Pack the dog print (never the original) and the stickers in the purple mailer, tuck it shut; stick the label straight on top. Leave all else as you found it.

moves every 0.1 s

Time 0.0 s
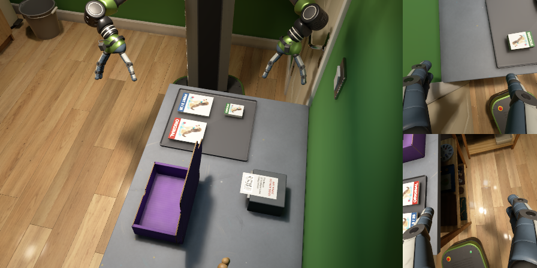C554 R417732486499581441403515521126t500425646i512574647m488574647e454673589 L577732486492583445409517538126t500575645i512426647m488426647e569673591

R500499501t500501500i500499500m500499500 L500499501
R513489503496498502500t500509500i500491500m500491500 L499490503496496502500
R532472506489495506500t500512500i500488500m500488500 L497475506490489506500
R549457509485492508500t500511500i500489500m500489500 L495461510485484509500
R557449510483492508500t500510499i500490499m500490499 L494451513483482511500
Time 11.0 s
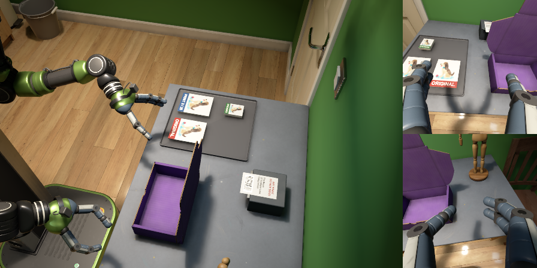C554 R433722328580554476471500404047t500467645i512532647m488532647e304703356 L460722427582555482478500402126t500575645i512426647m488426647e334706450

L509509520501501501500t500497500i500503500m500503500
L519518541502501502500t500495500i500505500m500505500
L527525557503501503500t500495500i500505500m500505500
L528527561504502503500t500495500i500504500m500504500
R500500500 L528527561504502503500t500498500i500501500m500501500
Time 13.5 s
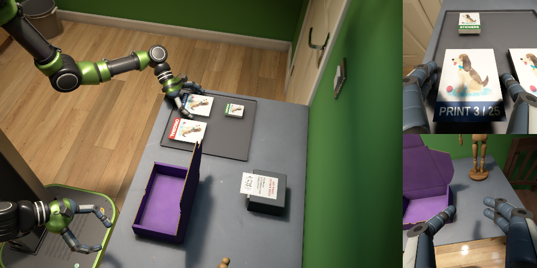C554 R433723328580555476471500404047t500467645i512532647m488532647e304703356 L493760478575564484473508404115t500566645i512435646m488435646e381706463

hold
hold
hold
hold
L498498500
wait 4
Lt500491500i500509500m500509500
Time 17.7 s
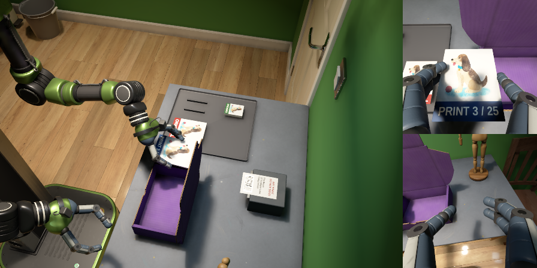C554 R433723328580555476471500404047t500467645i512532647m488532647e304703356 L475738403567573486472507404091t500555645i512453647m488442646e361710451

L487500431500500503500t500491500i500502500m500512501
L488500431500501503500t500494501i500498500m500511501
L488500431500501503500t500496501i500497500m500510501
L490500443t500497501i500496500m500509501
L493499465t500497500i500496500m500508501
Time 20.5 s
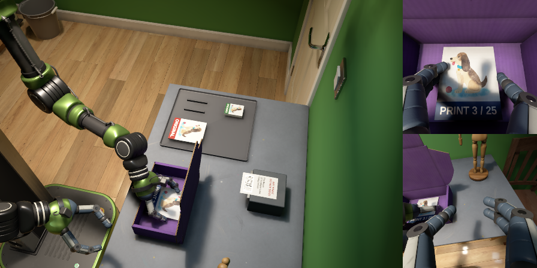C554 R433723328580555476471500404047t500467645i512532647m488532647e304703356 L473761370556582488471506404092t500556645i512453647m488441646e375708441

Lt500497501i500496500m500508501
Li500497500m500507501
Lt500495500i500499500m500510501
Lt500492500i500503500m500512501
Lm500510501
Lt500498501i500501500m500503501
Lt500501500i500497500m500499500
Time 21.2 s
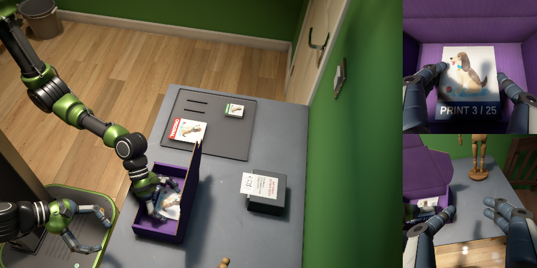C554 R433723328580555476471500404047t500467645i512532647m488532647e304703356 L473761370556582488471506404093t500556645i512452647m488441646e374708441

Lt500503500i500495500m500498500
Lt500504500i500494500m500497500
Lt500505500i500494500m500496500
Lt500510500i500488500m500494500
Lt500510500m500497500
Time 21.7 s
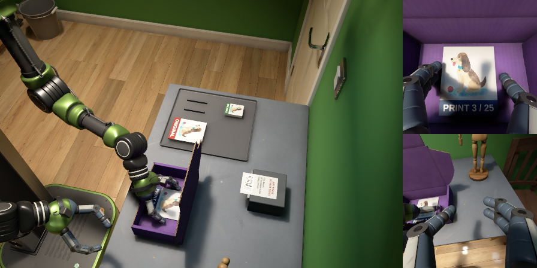C554 R433723328580555476471500404047t500467645i512532647m488532647e304703356 L473761370556582488471506404106t500562645i512443647m488436646e374708441

Lt500508500
Lt500504500
hold
L500499500t500499500
L500498500t500497500
L499494500t500496500
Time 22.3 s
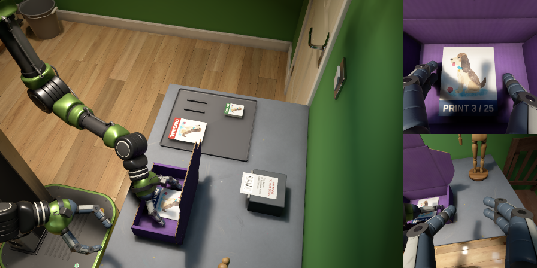C554 R433723328580555476471500404047t500467645i512532647m488532647e304703356 L473761370556582488471506404116t500568645i512436647m488435646e375708441

L499490500t500497500
L496481501
L494474502
L492468502
L491468502
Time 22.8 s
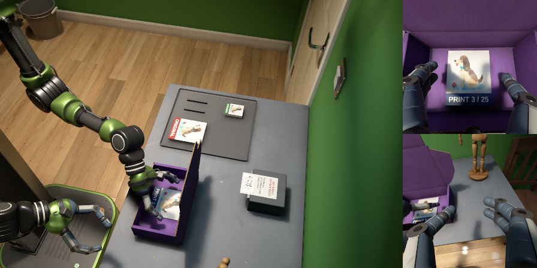C554 R433723328580555476471500404047t500467645i512532647m488532647e304703356 L471751370556582488471506404113t500566645i512436647m488435646e373708442

L494477502
hold
hold
hold
hold
L490484510500500498500t500496500i500503499m500506500
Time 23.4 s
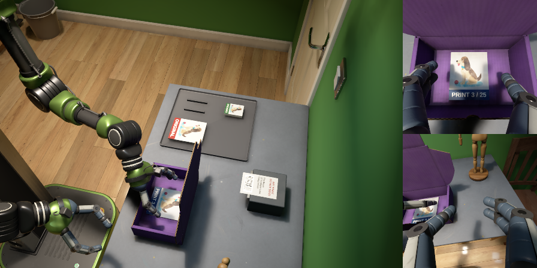C554 R433723328580555476471500404047t500467645i512532647m488532647e304703356 L470747371556582488471506404113t500566645i512436647m488435646e372708442

L484470522500501496500t500488500i500510499m500513500
L490471544499501495500t500488500i500511499m500513500
L504482562499501495500t500488500i500512500m500513501
L516494575500501495500t500488500i500512500m500512500
L521497579500501494500t500495500i500506500m500506500
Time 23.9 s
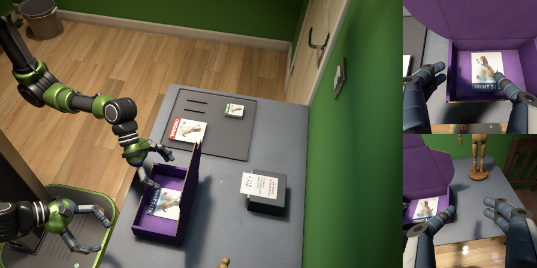C554 R433723328580554476471500404047t500467645i512532647m488532647e304703356 L469739390561578486470507405081t500550646i512451646m488452647e363710449

L523499579500500494500t500495500i500505500m500505500
L524499578500500494500t500497500
L529500576500500494500t500491499i500507500m500507500
L534502574500501494500t500498500i500502500m500502500
L540503571500500494500m500499500
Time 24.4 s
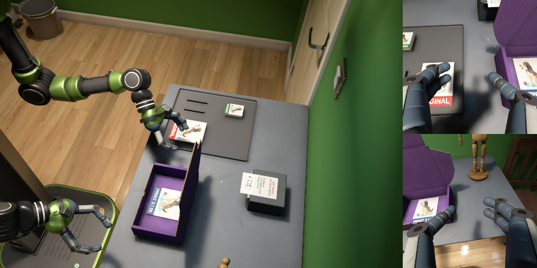C554 R433723328580555476471500404047t500467645i512532647m488532647e304703356 L481738423567572485469509405066t500541645i512458646m488459646e364710451

L545506568500500495500m500498500
L550507565501500495500
L553508563501500494500
L554507560500501494500
L554508560500501494500
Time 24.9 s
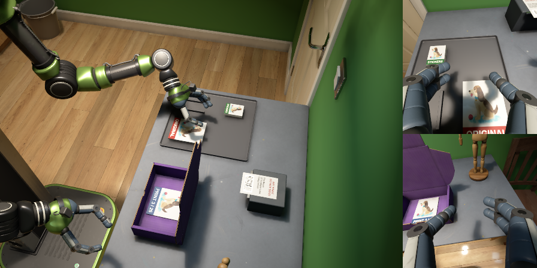C554 R433723328580555476471500404047t500467645i512532647m488532647e304703356 L503742451573566484469511406069t500544646i512458646m488458646e384706457

L554507559500500495500
L551507556500500495500
L535504539
L517502520
hold
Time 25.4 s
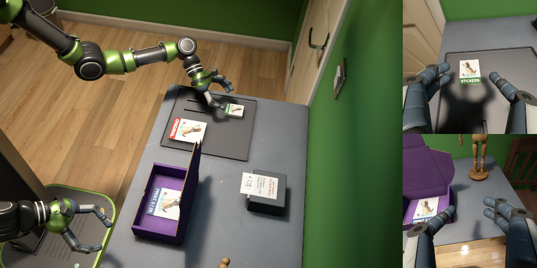C554 R433723328580555476471500404047t500467645i512532647m488532647e304703356 L522745472577562482469512406069t500544646i512457646m488457646e404697468

hold
hold
hold
hold
hold
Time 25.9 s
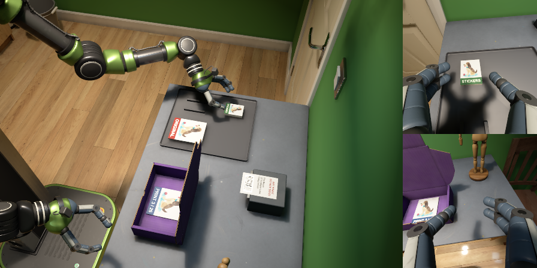C554 R433723328580555476471500404047t500467645i512532647m488532647e304703356 L522745472577562483469513406069t500544646i512457646m488457646e404697468

L499499498
hold
hold
hold
hold
L504508498
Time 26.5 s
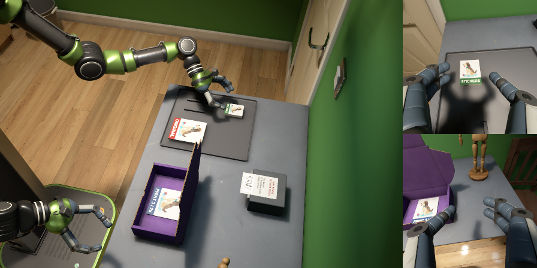C554 R433723328580555476471500404047t500467645i512532647m488532647e304703356 L522745471577562483469513406069t500544646i512457646m488457646e404697468

L510517497
L514524496
L515526496
L515526497
L514524497
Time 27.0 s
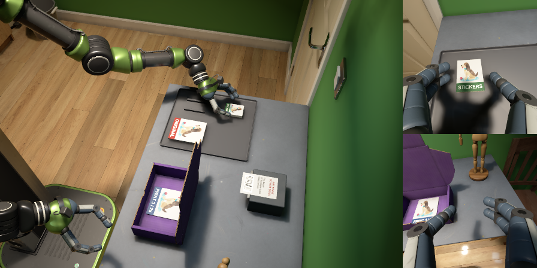C554 R433723328580555476471500404047t500467645i512532647m488532647e304703356 L528754470577562483469512406069t500544646i512457646m488457646e412691470

L509516497
L504508498
hold
hold
hold
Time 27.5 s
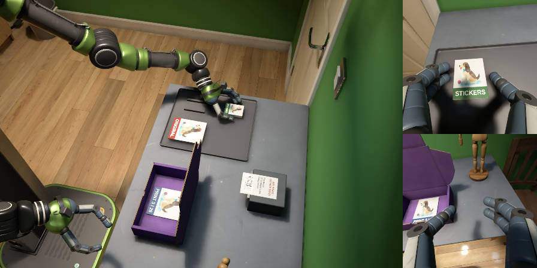C554 R433723328580555476471500404047t500467645i512532647m488532647e304703356 L530759470577562483469513406069t500544646i512457646m488457646e418686471

hold
hold
hold
L498497500
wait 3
L499499499
hold
Lt500492500i500509500m500508500
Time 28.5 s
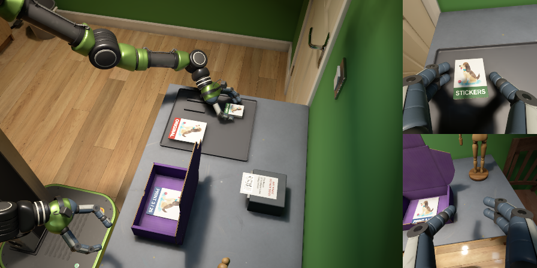C554 R433723328580555476471500404047t500467645i512532647m488532647e304703356 L530759470577562483469512406069t500544646i512457646m488457646e418687471

Lt500499500i500501500m500501500
Lt500495500i500504500m500504500
Lt500495500i500505500m500505500
Lt500495500i500505500m500505500
Lt500495500i500505500m500505500
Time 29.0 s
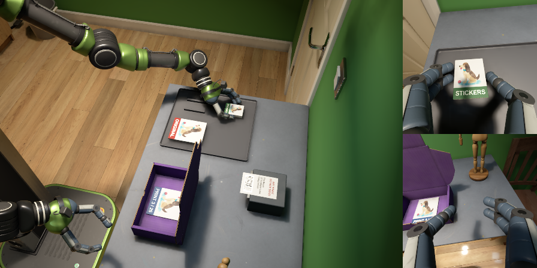C554 R433723328580555476471500404047t500467645i512532647m488532647e304703356 L530759470577562483469513406057t500537646i512464646m488463647e418687471

Lt500495500i500505500m500505500
Lt500497500i500502500m500502500
Lt500495499i500503500m500504500
Lt500492498i500505499m500507499
hold
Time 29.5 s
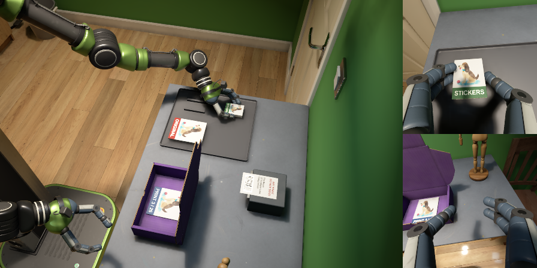C554 R433723328580555476471500404047t500467645i512532647m488532647e304703356 L530759470577562483469513406049t500533645i512469647m488465647e418687471

Lt500491498i500505499m500510498
Lt500492499m500511498
Li500503500
Lt500493499i500501500m500510498
Lt500494499m500509499
L498488500t500496499i500498500m500508499
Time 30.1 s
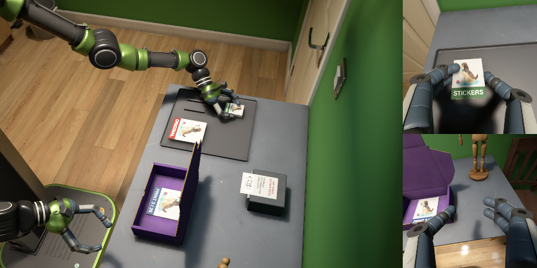C554 R433723328580555476471500404047t500467645i512532647m488532647e304703356 L530759470577562483469512406045t500531645i512475646m488465647e418687471

L495470500
L487455496t500497500m500508499
L475450487t500496500m500509499
L463458474t500495499m500510498
L452473461500500499500t500494499i500501500
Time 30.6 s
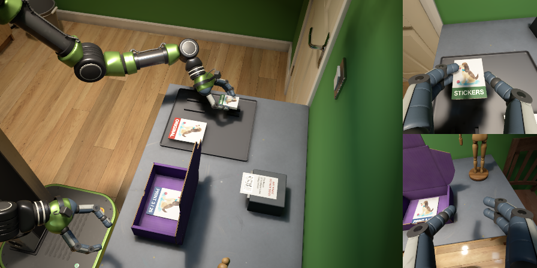C554 R433723328580555476471500404047t500467645i512532647m488532647e304703356 L522742465577562483469513406046t500532645i512473646m488465647e404697466

L446486453t500493499
L442493449
L442495448
L442496448t500495499m500508499
L444496447i500499500
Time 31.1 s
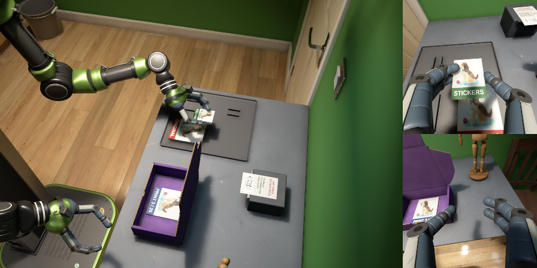C554 R433723328580555476471500404047t500467645i512532647m488532647e304703356 L497739443577562484469513406046t500532645i512474646m488465647e378708455

L448496445t500496499
L454496441m500508499
L461497438m500509499
L469498435t500494499i500501500m500510498
L477499434
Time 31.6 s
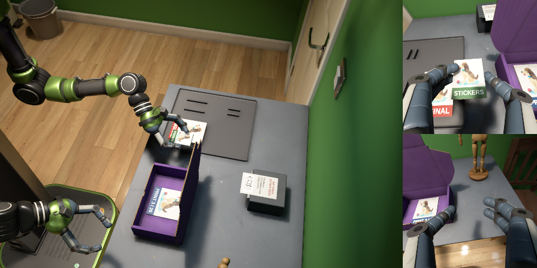C554 R433723328580555476471500404047t500467645i512532647m488532647e304703356 L480738416577562484470513406046t500532645i512473646m488465647e358710451

L485500433t500493499
L490501432
L493500431t500494499m500509499
L494500431
L495500431t500495499m500508499
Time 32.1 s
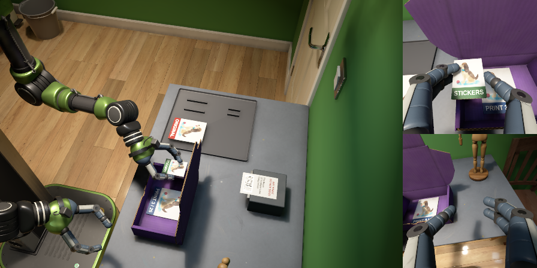C554 R433723328580555476471500404047t500467645i512532647m488532647e304703356 L477738387577561484470513406046t500532645i512474646m488465647e361710451

L495501431i500499500
L495500444
L496499466m500509499
hold
Lm500510498
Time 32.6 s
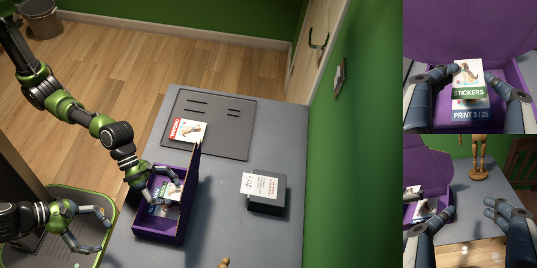C554 R433723328580555476471500404047t500467645i512532647m488532647e304703356 L475738369577561483469513406046t500532645i512473646m488465647e368709445

Li500501500
hold
Lt500494499
hold
L500500501
Lm500508499
hold
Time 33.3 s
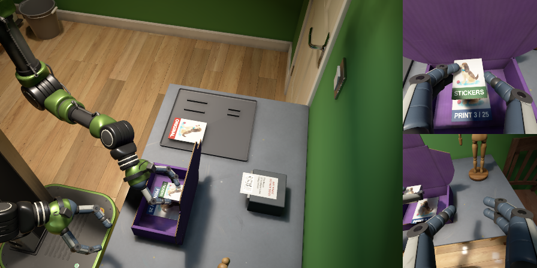C554 R433723328580555476471500404047t500467645i512532647m488532647e304703356 L476739369577561483469513406046t500532645i512474646m488465647e368709445

L499500501
hold
hold
L501515499501500502500
L504531498501500505500
L505544497502500506500
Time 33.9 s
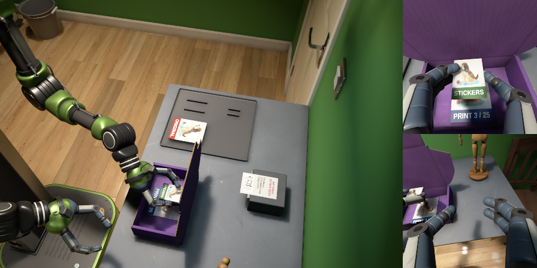C554 R433723328580555476471500404047t500467645i512532647m488532647e304703356 L476743369576563484469513406046t500532645i512474646m488465647e369709444

L505545497501500506500
L503539498501500505500
L502528499t500495500i500499501
L500516501
L499507501
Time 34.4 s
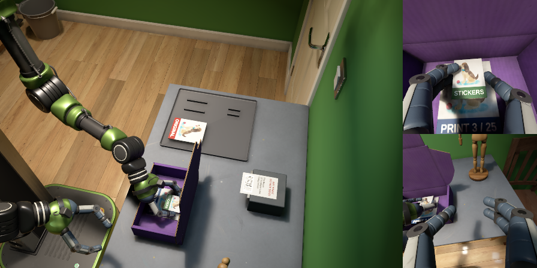C554 R433723328580555476471500404047t500467645i512532647m488532647e304703356 L478759368571568485468512406046t500532646i512473646m488465647e373708442

Lt500495499m500508499
Lt500496499i500499500m500507499
Lt500497499
Lt500498500m500505500
Lt500499500m500502500
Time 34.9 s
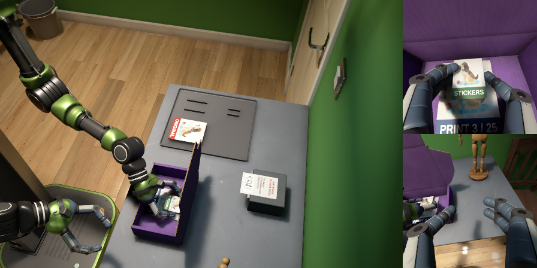C554 R433723328580555476471500404047t500467645i512532647m488532647e304703356 L478759368572568484468512406047t500532645i512472646m488465647e373708442

Lt500501500m500499500
Lt500502500i500498500m500498500
Lt500504500i500497500m500497500
Lt500505500i500495500m500496500
Lt500511500i500489500m500492499
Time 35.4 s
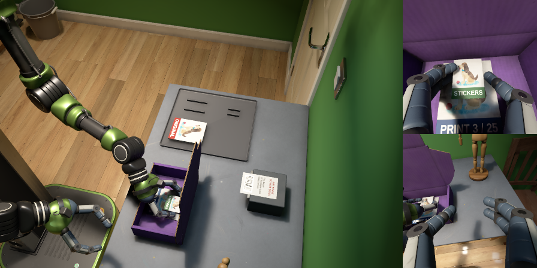C554 R433723328580555476471500404047t500467645i512532647m488532647e304703356 L478759368572568484468512406053t500534645i512468646m488461647e373708442

Lt500512500i500490500m500495500
Lt500512500m500499500
Lt500509500m500502500
hold
L500499500t500500501
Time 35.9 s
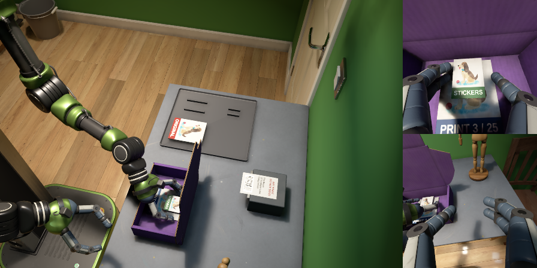C554 R433723328580555476471500404047t500467645i512532647m488532647e304703356 L478760368571568484468512406071t500547645i512460646m488458647e373708442

L499497500t500496500i500502500m500502500
L499494501t500490500i500506500m500506500
L499490501t500485498i500510499m500510499
L497481501t500499500i500498500m500499500
L494473502
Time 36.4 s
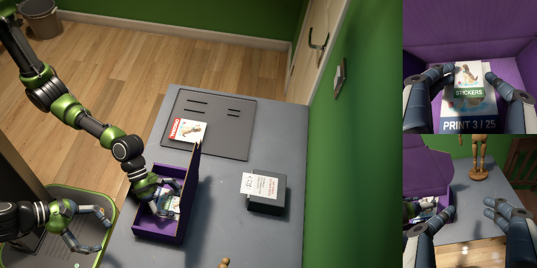C554 R433723328580555476471500404047t500467645i512532647m488532647e304703356 L477755368571568484468512406057t500537645i512464646m488463646e373708442

L492468502
L491469502
L493478502
Lt500501500i500499500
hold
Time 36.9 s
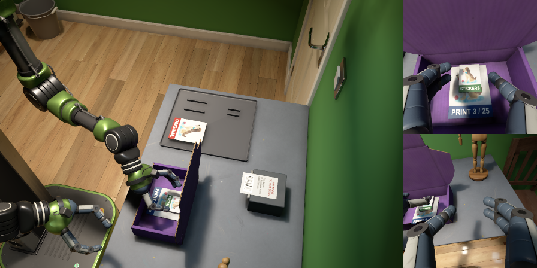C554 R433723328580555476471500404047t500467645i512532647m488532647e304703356 L475746369571568484468512406066t500542645i512460646m488459647e370709444

hold
hold
R518494508492497504500 L504489520498505499500t500495500i500505500m500505500
R537489516484495508500 L508478539495511498500
R552483522478493511500 L512470554493515497500t500495500i500505500m500505500
R556482523476493512500 L514468557492517497500t500495500i500505500m500505500
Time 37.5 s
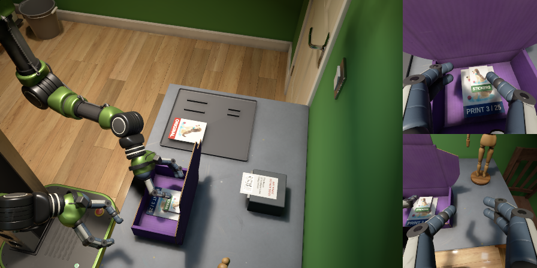C554 R443720332578557472477484404047t500467645i512532647m488532647e314707348 L477740379570566474459509409057t500538645i512464647m488463647e368709447

R556482523476493512500 L514467558492517497500t500497500i500502500m500502500
R555482523476493512500 L514467558492518497500t500489498i500508499m500508499
R554482523477493512500 L513467558493517497500t500497500i500502500m500503500
R551483522478493512500 L512469555493516497500t500490498i500508499m500508499
R536487515485495509500 L508478539495511498500t500503501i500499500m500499500
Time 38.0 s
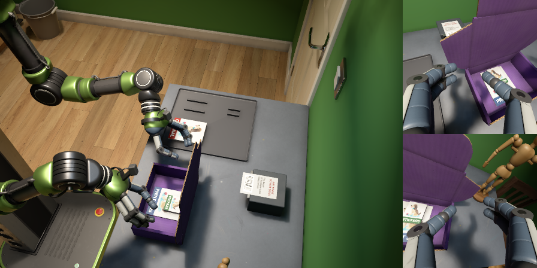C554 R467713341571558459493448415047t500467645i512532647m488532647e348709344 L483726403563559450437501422043t500529645i512470646m488470646e374709450

L504489521t500504501
R503497502 L500496506500502500500
hold
hold
hold
